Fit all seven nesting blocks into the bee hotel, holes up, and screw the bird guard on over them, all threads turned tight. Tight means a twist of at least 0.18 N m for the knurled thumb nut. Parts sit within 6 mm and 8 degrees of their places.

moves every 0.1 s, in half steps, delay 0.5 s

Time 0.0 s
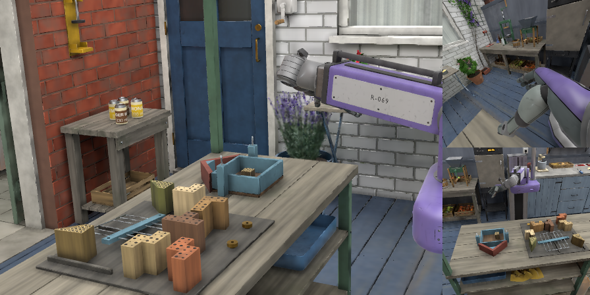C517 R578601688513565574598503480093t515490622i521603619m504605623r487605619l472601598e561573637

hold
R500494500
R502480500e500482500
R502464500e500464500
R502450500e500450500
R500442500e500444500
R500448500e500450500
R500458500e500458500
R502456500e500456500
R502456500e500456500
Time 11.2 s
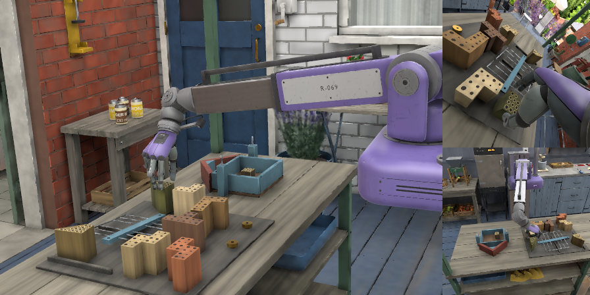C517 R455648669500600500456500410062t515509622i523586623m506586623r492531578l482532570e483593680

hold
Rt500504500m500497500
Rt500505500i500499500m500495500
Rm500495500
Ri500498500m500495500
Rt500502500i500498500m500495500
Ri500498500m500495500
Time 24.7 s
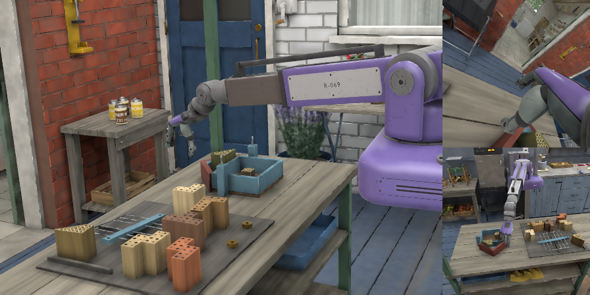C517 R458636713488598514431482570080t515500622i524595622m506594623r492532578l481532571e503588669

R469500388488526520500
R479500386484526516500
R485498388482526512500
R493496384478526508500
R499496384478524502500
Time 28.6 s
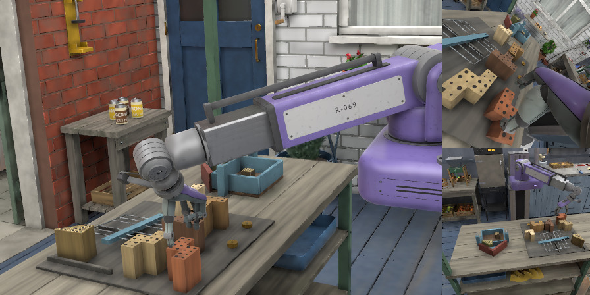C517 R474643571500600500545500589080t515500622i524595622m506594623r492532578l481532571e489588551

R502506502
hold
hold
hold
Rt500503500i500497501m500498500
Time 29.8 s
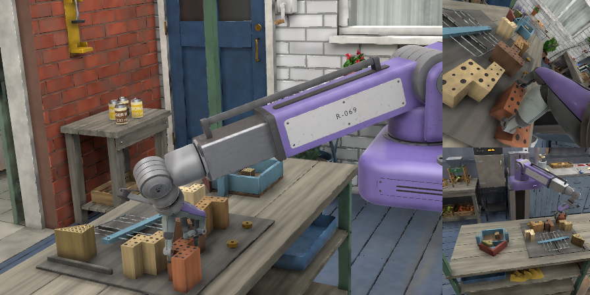C517 R473651571499600500545500589073t515503622i524591623m506592623r492532578l481532571e488595551

Rt500500499i500499500m501500500
Rt500512499i500493501m500496499r500499498l501500499
Rt501523498i499488501m500490498r500499496l502499496
Rt502529496i499486500m500486497
R502488500t502527496r500499496l502499496
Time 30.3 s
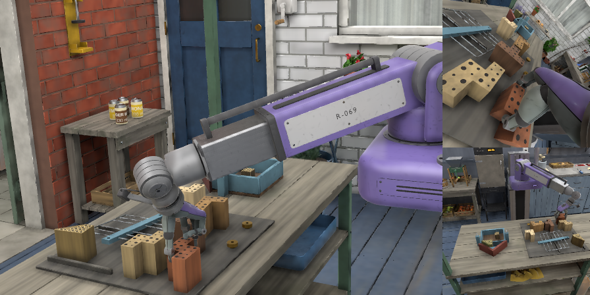C517 R473651571499600500545500589068t515505622i524590623m506586623r492532578l481532571e488595551

R502470500t502528495i499487500m500485497r500499496l502499496
R502440500r500499496l501499496
R500410502r500499496l501499496
R496394508500498500500r500499496l501500496
R486394520500492500500r500499496
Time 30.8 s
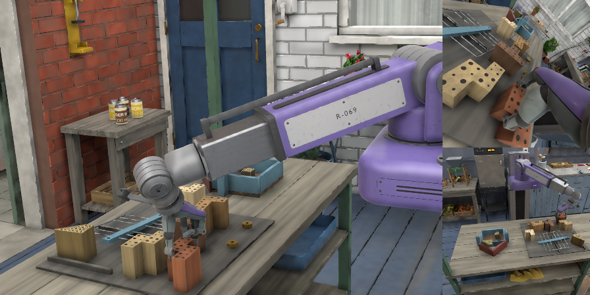C517 R473651571499600500545500589062t515508622i524585623m506584623r492531575l483531567e488594551

R470414542500482500500r500499496l500500498
R447444568500472500500r500499496l500500498
R433468585500464500500
R427480591502458500500r499500497l500501499
R429486593502456502500
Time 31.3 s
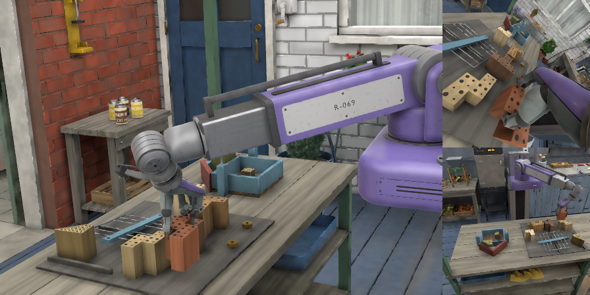C517 R472633572499600500544500590062t516508622i524585623m507585623r492529569l484530560e488577552

R433488591502458502500
R437488589500458502500t500527495r500501497
R439488588500458502500
R441488588500458502500
R445490586502458502500
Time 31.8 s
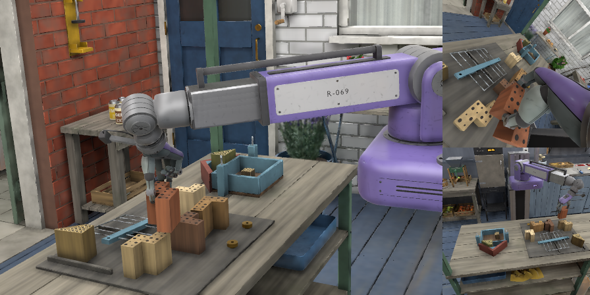C517 R458622590501600500518500598062t516508623i524585623m507585623r492528565l483530557e481570567

R449492582502458502500
R453492582502458502500
R457492580500458502500
R463492578500458502500
R467494578500458502500
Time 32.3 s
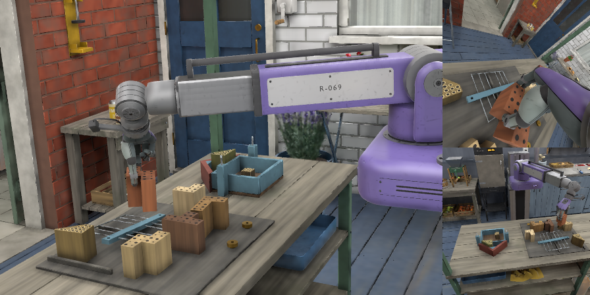C517 R442619611501600499482501598062t515508623i524585623m507585623r492529564l483531557e475568586

R473494574500458502500
R477494572500458502500
R483494572500458502500
R489494570500458502500
R495492568500458502500
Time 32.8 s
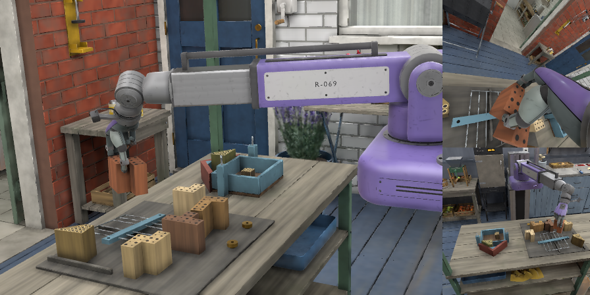C517 R430618631501600500448500586062t515508623i524585623m507585623r492529564l483531557e472567607

R501492566500460502500
R505492566500460500500
R511492564500458500500
R517492562500458500500
R525492562500458502500
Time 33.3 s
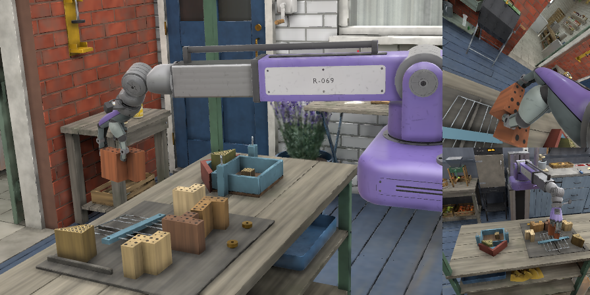C517 R425617648500600500421500562062t515508623i524585623m507585623r492529564l483531557e473566628

R532492560500460500500
R538492560500460500500
R544492558500458500500
R550494558500458500500
R556494556500458500500
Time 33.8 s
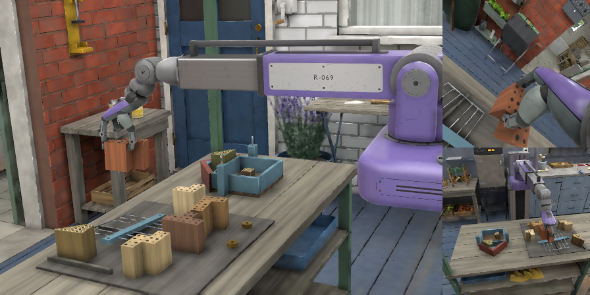C517 R426616663500600500406500534062t515508623i524585623m507585623r492529564l483531557e476565646

R562494559500458500500
R568494557500458500500
R574496557500460498500
R580496557500460498500
R586496557502460500500
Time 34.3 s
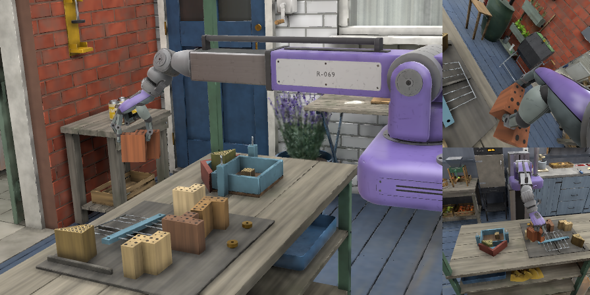C517 R436615679500600500400500495062t515508623i524585623m507585623r492529564l483531557e486564672

R592496555504460500500t502528494i500488500m499485498
R600498555506462502500
R604498553510466502500
R608500553510468502500
R610500551506464500500
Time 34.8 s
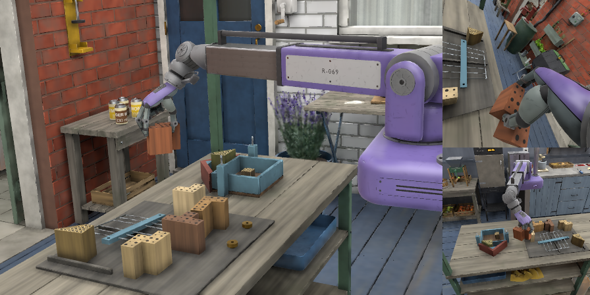C517 R454614694499600500408499461062t515508623i524585623m507585623r492529564l483531557e498564692

R604504551500462496500
R592504547496462492500
R588508545494462490500
R592510545494462492500
R582528539496468494500
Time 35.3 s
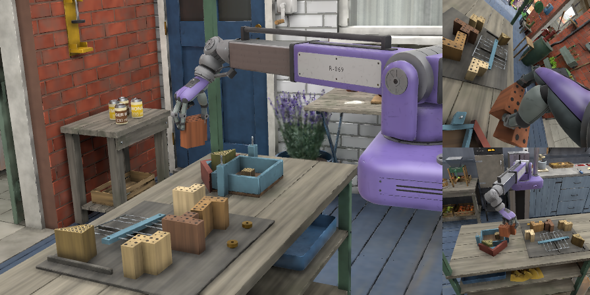C517 R478614708495600505425500434062t515509622i524586623m507585623r492529564l483531557e516564707

R558556526498480496500
R532574512500490496500
R514574504
R504558498
R500538498
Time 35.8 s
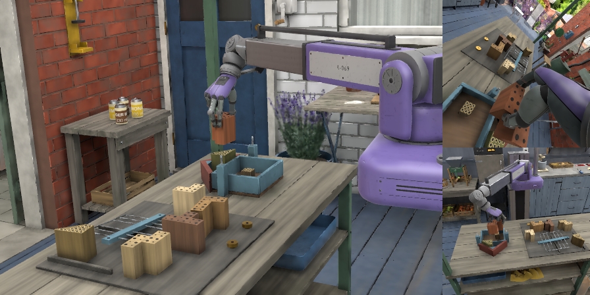C517 R501617720498600501450499413062t515509622i524586623m507585623r492529564l483531557e526567724

R500520498
R502506498
hold
hold
hold
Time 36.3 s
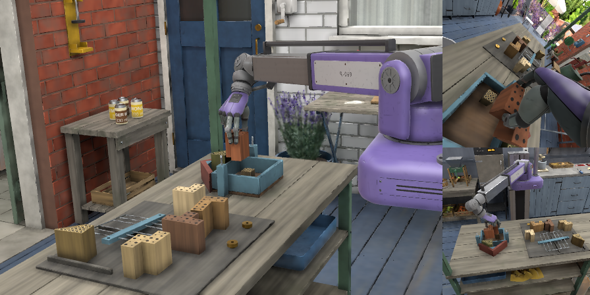C517 R507633722500600500456500410062t515509622i524586623m507585623r492529564l483531557e528581727

hold
hold
R500496498
R500496496
hold
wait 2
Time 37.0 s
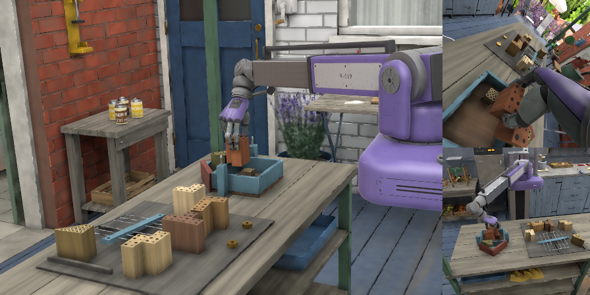C517 R507635722500600500456500410062t515509622i524586623m507585623r492529564l483531557e528582727

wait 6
R500500498504502500500
R500504498506506502500
R500508496508508502500
R502508496
R500506498
R500506500
R500508498
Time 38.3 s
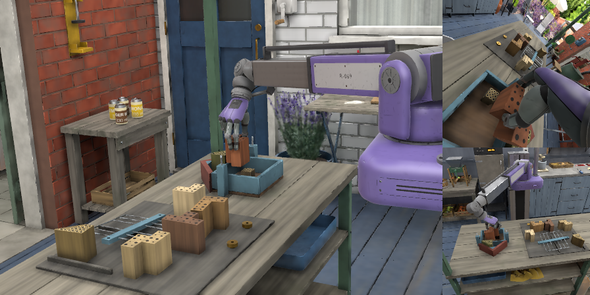C517 R507636722499600502455501411062t515509622i524586623m507585623r492529564l483531557e528582725

R502508498
R502506498
hold
hold
hold
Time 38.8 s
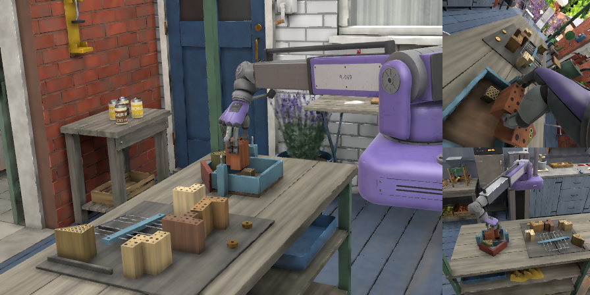C517 R507638722499600504452503412062t515509622i524586623m507585623r492529564l483531557e529584724

R502508498
R502522498
R500534500502498500500
R500536500
R502532498
R502526498500498500500
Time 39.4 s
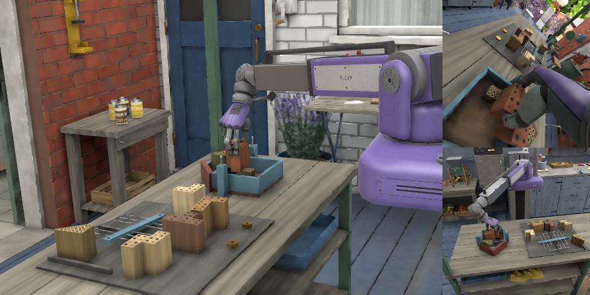C517 R507639722499600504452503412062t515509622i524586623m507585623r492529564l483531557e529585724

R502516498
R500510498
hold
hold
R502498500
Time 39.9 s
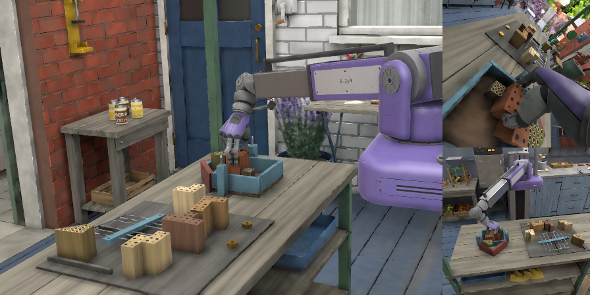C517 R507648722499600505453504412062t515509622i524586623m507585623r492529564l483531557e529593724

hold
hold
hold
Rt500520497i499490501m499488499r500500499
Rt500507500i500497501m500496500l501500500
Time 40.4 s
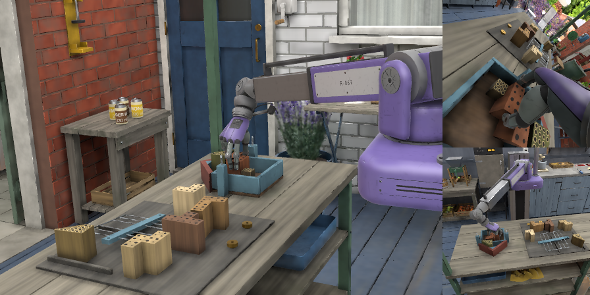C517 R507651722499600504454503411062t515509622i524586623m507585623r492529564l483531557e528594724

Rt500499500i500499500m500501500r499500500l499500500
Ri500499500r499500500l500500501
Rt500501500i500501500r500500499l500500501
Rt500501500m500501500r501500500l501500500
Rt500499500i500503500m500503500
Rt500495499i500506499m500507500r500500503l500500502
Rt500494499i499507499r499501506l500500508
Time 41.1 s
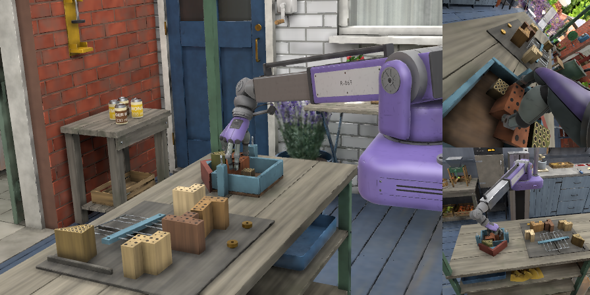C517 R507651722499600504454503411066t515506623i524587623m507586623r492529564l482531556e528594724

Rt500497499i499503499
Rm500502500l500501508
Rt500501500i500499500r500500506
Rl500502504
Rr500501504l500501502
Rr499501502l500501502
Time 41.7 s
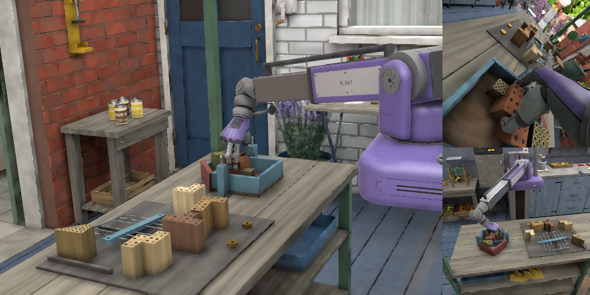C517 R507650722499600505454504411078t515500622i524595622m507593623r492530570l482531562e528594724

Rr499501502l500500503
R500488498
R500470498
R502444498
R502418500
R486412486502500502500
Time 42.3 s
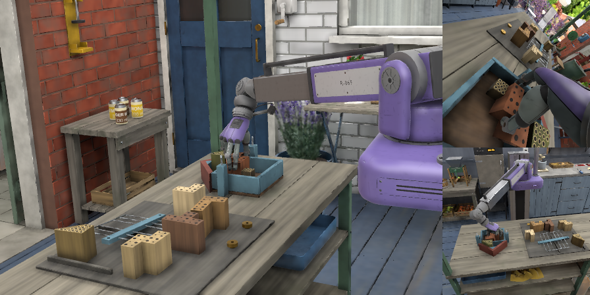C517 R507650722499600504454504411077t515501622i524594622m507594623r491531577l482532569e528594724

R458428460508500506500
R436454439516498512500
R426476439526498518500
R426490441528500522500
R423494437528500524500
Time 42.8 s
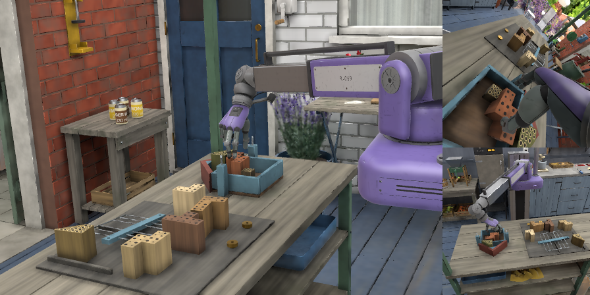C517 R506636721498600505454504411077t515501622i524594622m507594623r491531578l481532570e528582723

R429496425520498520500
R437498411508498514500
R453498400492498502500
R467498394478500490500
R479500396472500482500
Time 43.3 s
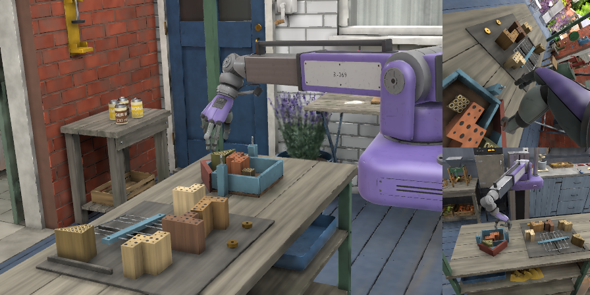C517 R488630707484596524453514413077t515501622i524594622m507594623r491531578l481532570e520575701

R485502398468500478500
R489506400470498478500
R487514404476500480500
R491528424484500486500
R494542456
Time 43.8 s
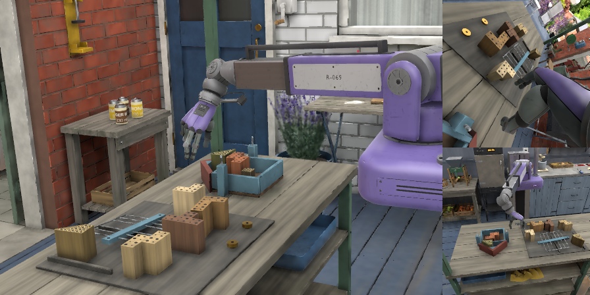C517 R477630683485597517454509412077t515501622i524594622m507594623r491531578l481532570e511575682

R498544482
R500536496498500500500
R502520500
hold
R502500500
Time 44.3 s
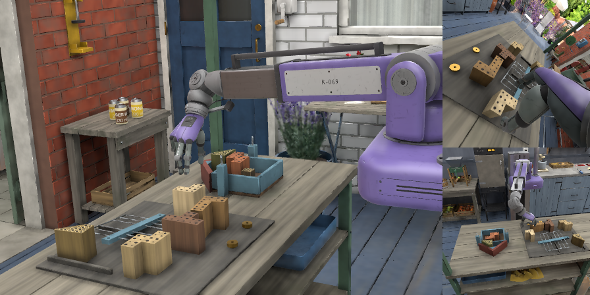C517 R474635662500600501455501411077t515501622i524594622m507594623r491531578l481532570e503582672

hold
hold
hold
hold
R502498502
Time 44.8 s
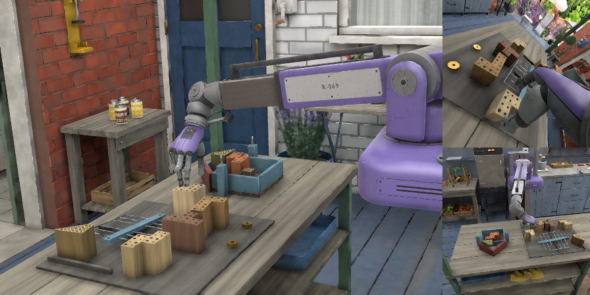C517 R474641661500600500455500411077t515501622i524594622m507594623r491531578l481532570e502586671

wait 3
R502514502t500499500i500501500m500501500
R502530502
R502542502
R502544500
R502536500
R502522500
R502510500
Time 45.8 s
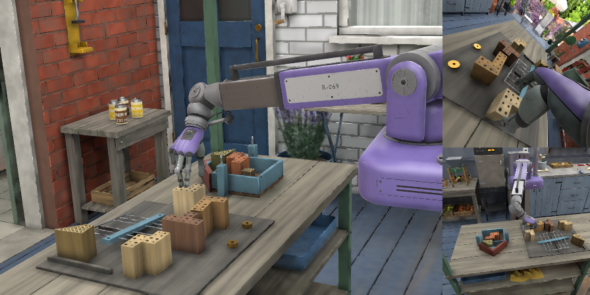C517 R474644662500600500455500411079t515501622i524595622m507595623r491531578l481532570e502589672

hold
hold
hold
Rt500503500i500499500m500497499
Rt500504501i500497501m500496500
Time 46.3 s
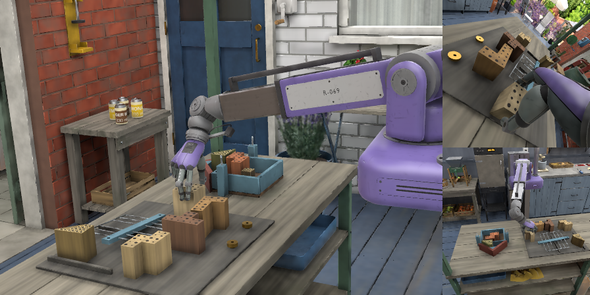C517 R474651662500600500455500411079t515501622i524595622m507595623r491531578l481532570e502596672

Rt500504500m500495500
Rt500504500i500495501m500495500
Rm500495500
Rt500502500i500501500m500495500
Rt500503500m500495500
Ri500497501m500498500
Rt500514499i499490501m500493499r500499497l501500498
Rt501524497i499485501m499488498r501499496l502499496
